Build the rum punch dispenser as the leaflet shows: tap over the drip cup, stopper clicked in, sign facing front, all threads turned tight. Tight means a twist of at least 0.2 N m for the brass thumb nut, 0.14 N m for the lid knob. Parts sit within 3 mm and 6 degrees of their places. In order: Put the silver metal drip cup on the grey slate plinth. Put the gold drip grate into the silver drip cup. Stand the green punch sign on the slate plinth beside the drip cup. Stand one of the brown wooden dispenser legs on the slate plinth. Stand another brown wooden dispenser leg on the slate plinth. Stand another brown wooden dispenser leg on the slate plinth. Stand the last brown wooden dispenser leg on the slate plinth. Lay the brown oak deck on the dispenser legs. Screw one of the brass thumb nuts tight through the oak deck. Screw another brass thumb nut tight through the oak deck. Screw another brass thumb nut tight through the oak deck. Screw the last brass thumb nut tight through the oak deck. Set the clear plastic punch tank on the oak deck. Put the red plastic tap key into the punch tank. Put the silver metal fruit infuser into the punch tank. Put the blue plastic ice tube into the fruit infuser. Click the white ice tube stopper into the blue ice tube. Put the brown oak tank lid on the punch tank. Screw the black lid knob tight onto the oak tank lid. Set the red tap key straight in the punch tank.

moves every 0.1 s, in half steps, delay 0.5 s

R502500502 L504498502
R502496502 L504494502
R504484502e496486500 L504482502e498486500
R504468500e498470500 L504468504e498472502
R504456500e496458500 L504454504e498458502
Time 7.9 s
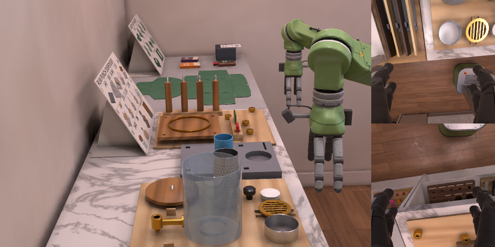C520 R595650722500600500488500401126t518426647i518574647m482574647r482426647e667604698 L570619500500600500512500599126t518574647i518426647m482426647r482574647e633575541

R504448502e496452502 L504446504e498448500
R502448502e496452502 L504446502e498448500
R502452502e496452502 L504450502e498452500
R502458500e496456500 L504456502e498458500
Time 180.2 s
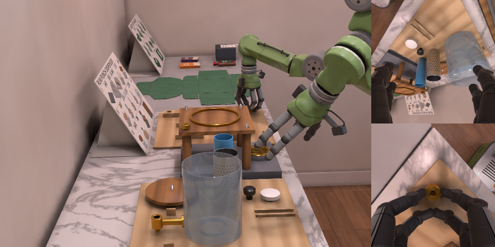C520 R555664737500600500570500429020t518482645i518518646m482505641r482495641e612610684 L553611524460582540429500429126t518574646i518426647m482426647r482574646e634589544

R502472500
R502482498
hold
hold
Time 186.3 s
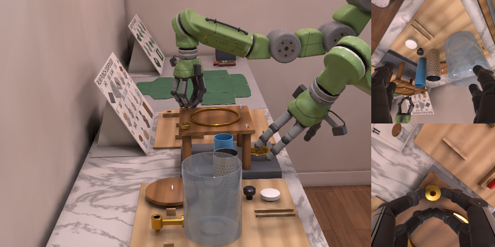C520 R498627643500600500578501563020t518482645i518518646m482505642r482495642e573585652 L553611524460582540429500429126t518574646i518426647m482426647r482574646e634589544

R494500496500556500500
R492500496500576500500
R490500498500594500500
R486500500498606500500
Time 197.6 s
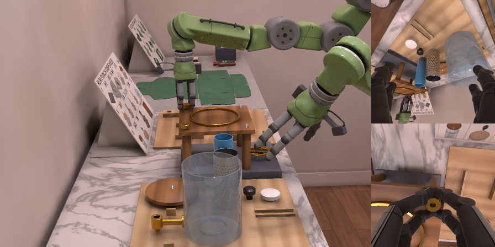C520 R495629646500600500516500599000t520498644i518504646m482503644r482497644e572573653 L553611524460582540429500429126t518574646i518426647m482426647r482574646e634590544

Rt499515492
R504496500
hold
R504494500
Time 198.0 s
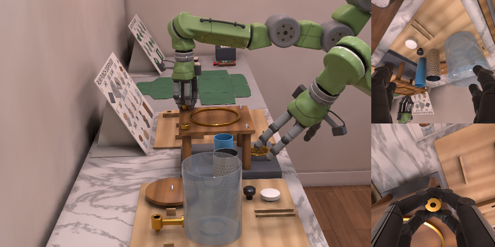C520 R495629646500600500534500594000t519498644i518504647m482503644r482497644e573572654 L553612524460582540429500429126t518574646i518426647m482426647r482574646e634590544

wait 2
R504494500500496500500i500472482
R504494500500488500500t499508495i500480488m500486492r500514492
R504496500500470500500t499496500i500498496m500501499r500499499
R504496500500450500500t499487503i500510500m500512502r500488502
R504496500500422500500t499487503i500513501m500514503r500486503
R504496500500396502500t499487503i500514502m500514503r500486503
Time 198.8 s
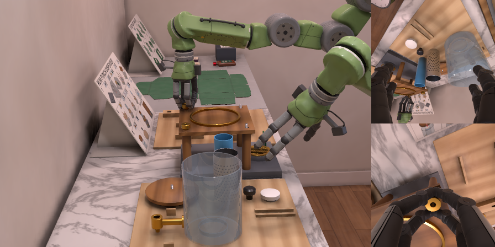C520 R495629646500600500532500595000t519498644i518505647m482503644r482497644e573572653 L553612524460582540429500429126t518574646i518426647m482426647r482574646e634590544

R504500502500384500500t500495500i500507500m500507501r500493501
R502500502500382500500t500499500i500502500m500502500r500499500
R502500502500384500500i500499500
R502500502500384500500m500499500
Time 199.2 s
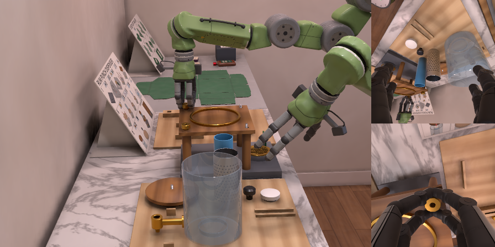C520 R495628646500600500505500600002t519490646i518508646m482508645r482491645e572573653 L553611524460582540429500429126t518574646i518426647m482426647r482574646e634590544

R504498502500382500500
R504498502500382500500
R504498500500382500500
R502498500500382500500
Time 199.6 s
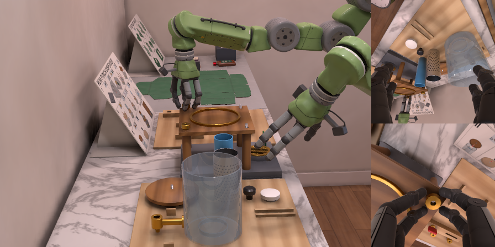C520 R495628646499600500428499570019t518483647i518517647m482517647r482482647e572577653 L553611524460582540429500429126t518574646i518426647m482426647r482574646e634590544

R502498500500382500500
R502498500500384500500
R504500502500384500500
R504500502500382502500
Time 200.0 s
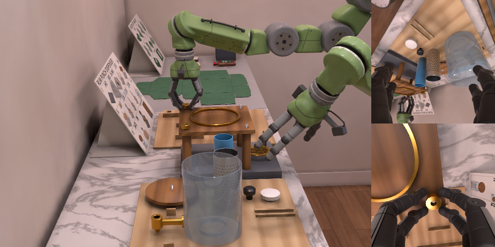C520 R495628646500600500400500490017t518483647i518516647m482517647r482483647e572580653 L553611524460582540429500429126t518574646i518426647m482426647r482574646e634590544

R502498500500382502500
R502498500500382500500
R502498500500382500500
R504498502500384500500
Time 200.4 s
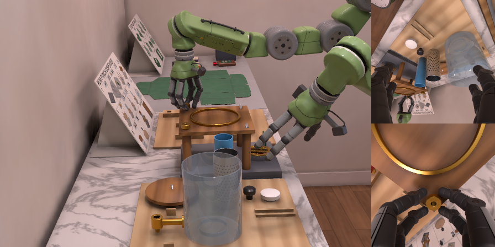C520 R495628646500600500453500412017t518483647i518516647m482517647r482483647e571583653 L553612524460582540429500429126t518574646i518426647m482426647r482574646e634590544

R504498502500384502500
R502498502500382502500
R504498500500382500500
R504498500500384500500
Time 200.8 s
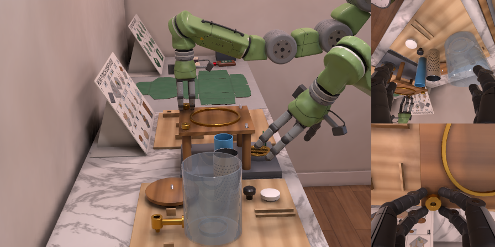C520 R495628646500600500538500407017t518483647i518516647m482517647r482483647e570586653 L553611524460582540429500429126t518574646i518426647m482426647r482574646e634590544

R504498500500382502500
R502498502500386502500
R502498502500404502500
R504498502500428500500
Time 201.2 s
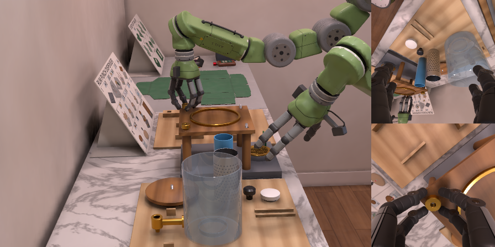C520 R495628646500600500595500469017t518483647i518516647m482517647r482483647e569588653 L553611524460582540429500429126t518574646i518426647m482426647r482574646e634590544

R504498500500460500500
hold
hold
R504498502500500500500
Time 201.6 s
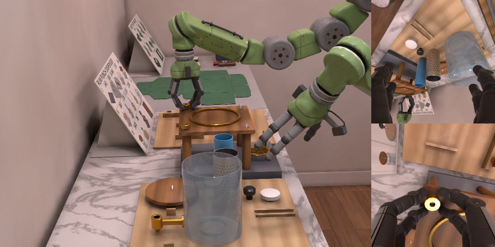C520 R495628646500600499591500541017t518483647i518516647m482517647r482483647e569590653 L553611524460582540429500429126t518574646i518426647m482426647r482574646e634590544

R504498502t500503500i500497500m500497500r500503500
Rt500506500i500495500m500495500r500506500
R502498500500502500500i500495500m500495500
R504498500500504500500t500506500i500495500m500495500r500506500
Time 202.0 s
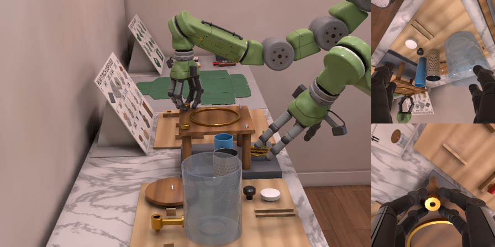C520 R495628646500600500578500562017t518483647i518516647m482517647r482483647e569590653 L553611524460582540429500429126t518574646i518426647m482426647r482574646e634590544

Rt500506500i500495500m500495500r500506500
R504498502500502502500t500506500i500495500m500495500r500506500
R502498502500504502500i500494500m500494500r500505500
R504498502500508500500t500506498i500493497m500493497r500508497
R504498500500514498500t500515492i500480489m500480489r500521489
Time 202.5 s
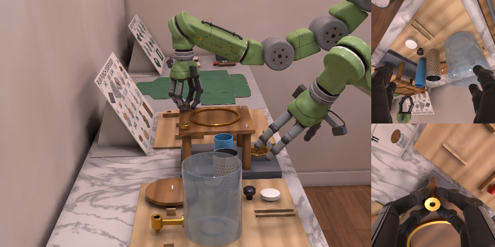C520 R495628646500600500579500562007t518489647i518512647m482512647r482488647e569590653 L553611524460582540429500429126t518574646i518426647m482426647r482574646e634590544

R504498500500530500500t500522487i500470481m500470481r500531480
R504496502500552500500t500525485i500467478m500469479r500532478
R504496502500580500500t499519489i500475484m500475484r500526483
R504496502500602500500i500474484m500474484r500527483
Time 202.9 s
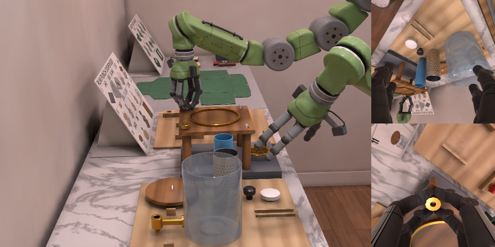C520 R495628646499600500580501560000t518494647i518508647m482508647r482493648e569590653 L553611524460582540429500429126t518574646i518426647m482426647r482574646e634590544

R504496500500614500500t499521487i500472482m500472482r500529481
R504496500500616500500t499523485i500469479m500469479r500532477
R504496500500616500500t499526483i500466476m500466476r500535474
R504496502500618500500
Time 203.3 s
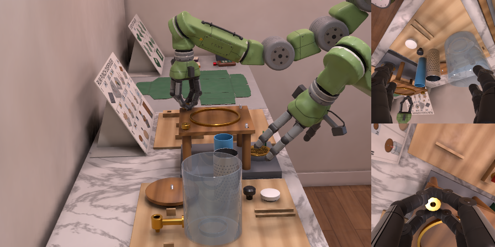C520 R495628646500600500594500533000t519497646i518503645m482503645r482497646e569589653 L553612524460582540429500429126t518574646i518426647m482426647r482574646e634590544

R504496502500618500500e498488500
R504496502500616500500
R502496500498616500500
R502496500498616500500
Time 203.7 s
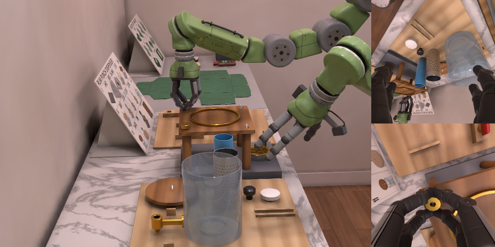C520 R495629646500600500588500453000t519497646i518503645m482503645r482497646e570586653 L553611524460582540429500429126t518574646i518426647m482426647r482574646e634590544

R504496500498616498500
R504496502500616498500
R504496502500616500500e500484500
R504496500500618500500
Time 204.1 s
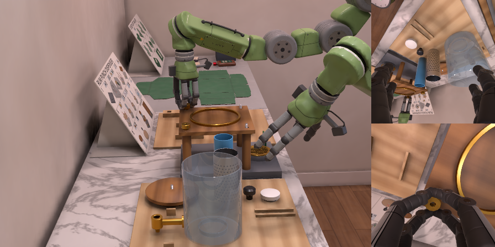C520 R495629646499600500521500402000t519497646i518503645m482503645r482497646e571584653 L553612524460582540429500429126t518574646i518426647m482426647r482574646e634590544

R504496500500618500500
R504496500500616500500
R504496500500616500500e498484500
R504496500498616500500
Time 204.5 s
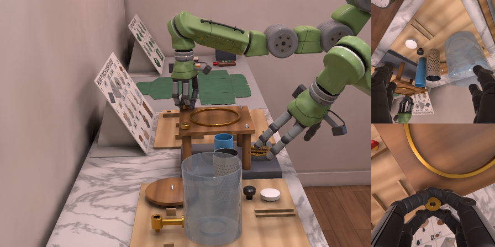C520 R495629646500600500439500421000t519496646i518503645m482503645r482497646e572579653 L553611524460582540429500429126t518574646i518426647m482426647r482574646e634590544

R504496500500616500500e500490500
R504496500500616500500e498496500
R504496500500616500500e496498500
R502496500500618500500e498498500
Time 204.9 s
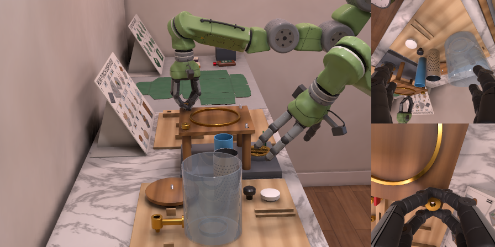C520 R495629646500600500400500506000t519496646i518503645m482503645r482497646e572575653 L553611524460582540429500429126t518574646i518426647m482426647r482574646e634590544

R502496500500618500500t499527482e498496500
R504496500500614500500e498500500
R504496500500596500500
R504496500500572500500
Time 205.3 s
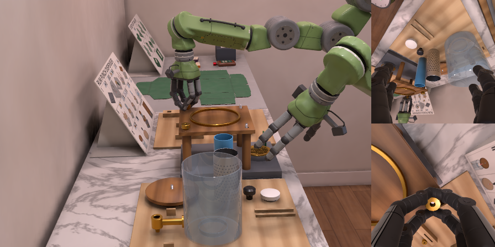C520 R495629646500600500431500573000t519496647i518503645m482503645r482497646e572574653 L553611524460582540429500429126t518574646i518426647m482426647r482574646e634590544

R502494500500540500500
hold
R504496500500502502500
hold
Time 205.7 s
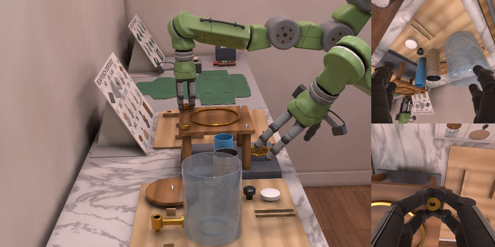C520 R495629646500600500516500599000t519496647i518502644m482503645r482497646e572574654 L553612524460582540429500429126t518574646i518426647m482426647r482574646e634590544

R504496500500500500500
hold
hold
R502496500500496500500i500468477m500467477
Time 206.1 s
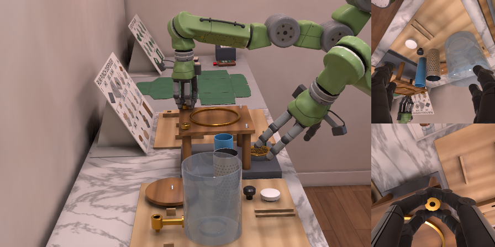C520 R495629646500600500533500594000t519496647i518502644m482503645r482497646e573573654 L553611524460582540429500429126t518574646i518426647m482426647r482574646e634590544

R502496500500488500500t499519488i500477485m500476485r500526482e494508500 Le496498498
R504496502500472500500t499501496i500497497m500497497r500505495
R504496502500450500500t499489500i500513502m500512502r500489500
R502494500500420502500t499488501i500515503m500514502r500487501
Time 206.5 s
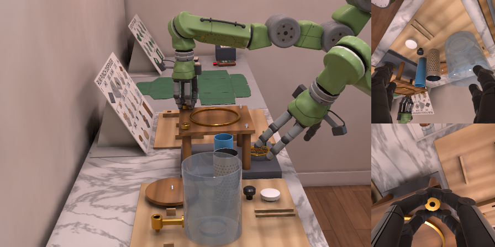C520 R495629646500600500533500594000t519496647i518502644m482503645r482497646e573572654 L553611524460582540429500429126t518574646i518426647m482426647r482574646e634590544

R502496500500396502500t499487502i500516503m500515503r500486502
R506500502500386500500t500495501
R504500502500384500500i500502500m500503500r500498500
R502500502500382500500t500501500
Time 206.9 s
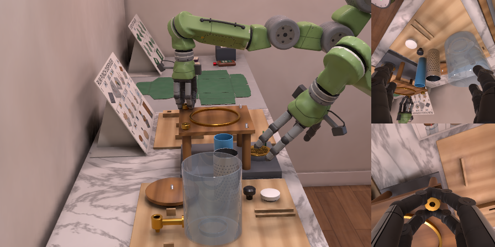C520 R495629646500600500518500598000t519495645i518502644m482503644r482497645e572574654 L553612524460582540429500429126t518574646i518426647m482426647r482574646e634589544

R502500500500382500500m500499500r500501500
R502498500500382500500
R504498500500382502500
R504498500500382502500
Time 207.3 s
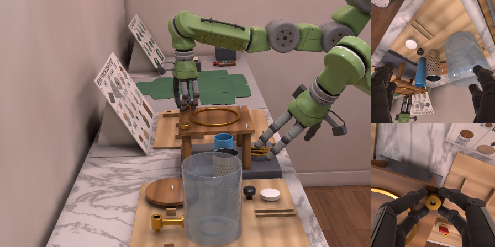C520 R495628646500600500437500577020t518483647i518518647m482518647r482483646e572578654 L553611524460582540429500429126t518574646i518426647m482426647r482574646e634589544

R504500502500384500500
R502498502500384500500
R502498502500382500500
R502498500500382500500
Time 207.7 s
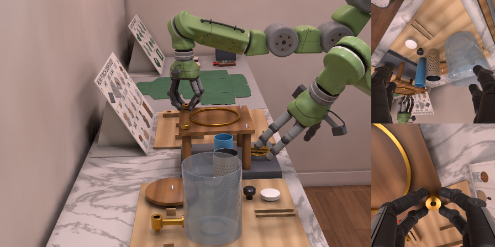C520 R495628646500600500401500512018t518483647i518517647m482517647r482483646e571581653 L553612524460582540429500429126t518574646i518426647m482426647r482574646e634589544

R502498500500384502500
R504498500500382502500
R504498502502382500500
R504498502500384500500
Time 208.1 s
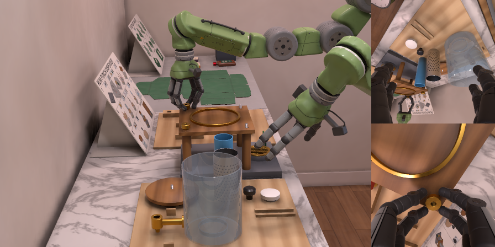C520 R495628646500600500427500431018t518483647i518517647m482517647r482483646e571584653 L553611524460582540429500429126t518574646i518426647m482426647r482574646e634589544

R502498500500384500500
R502498500500382502500
R504498500500382502500
R504498502500382500500
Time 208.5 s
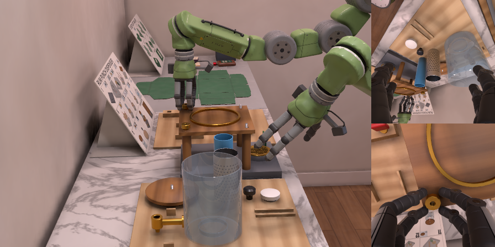C520 R495628646500600500506500400018t518483647i518517647m482517647r482483646e570586653 L553612524460582540429500429126t518574646i518426647m482426647r482574646e634589544

R504498502500384500500
R502498502500384502500
R502498502500386502500
R504498500500404500500
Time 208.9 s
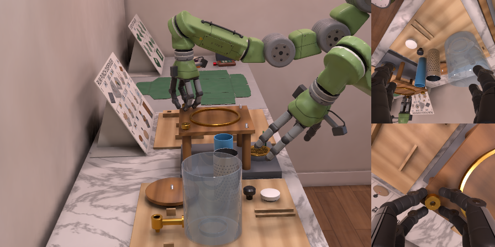C520 R495628646500600500580500440018t518483647i518517647m482517647r482483646e569589653 L553612524460582540429500429126t518574646i518426647m482426647r482574646e634589544

R504498500500428500500
R504498500500460502500
R504498502500486500500
R504498502500498500500
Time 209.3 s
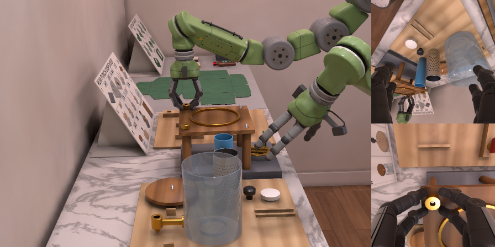C520 R495628646500600500597500522018t518483647i518517647m482517647r482483646e568591653 L553611524460582540429500429126t518574646i518426647m482426647r482574646e634589544

hold
hold
hold
hold
